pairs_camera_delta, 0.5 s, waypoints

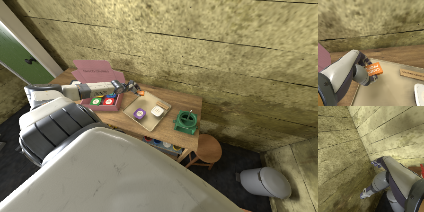R 554 311 215, 25 -52 82, 94 -9 -34, 96, tips 15 -12 123, 21 106 124, 4 106 125, -13 107 122, -28 104 102. L -155 -107 862, 50 52 70, -3 81 -58, 22, tips 15 -22 124, 15 -72 125, 6 -45 63, -10 -42 56, -22 -41 51. Base. Head 36 54. Camera 752, 0 -58 -81

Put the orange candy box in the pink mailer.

R: position x=-1 y=+0 z=-1 | L: position x=-99 y=+9 z=-7 rotation rx=+0.3 ry=-19.6 rz=-27.6 grip=-15 thumb thumb_x=+0 thumb_y=-8 thumb_z=-1 index index_x=+2 index_y=+8 index_z=-2 middle middle_x=+0 middle_y=+0 middle_z=+0 ring ring_x=+0 ring_y=+0 ring_z=+0 little little_x=+1 little_y=+1 little_z=+1
